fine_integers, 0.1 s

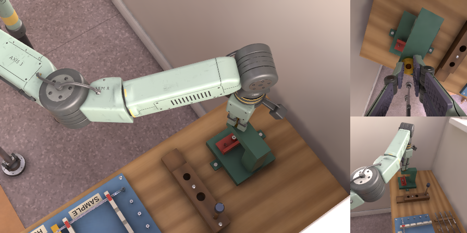R 830 245 173, 1 1 -100, 14 -99 -1, 16. Camera 981 -176 1218, -24 29 -93, 77 64 0
83023,24511,17279,-31240,-2157,-112,1573

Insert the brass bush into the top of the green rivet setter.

83158,24503,15479,-31288,-2154,83,1534
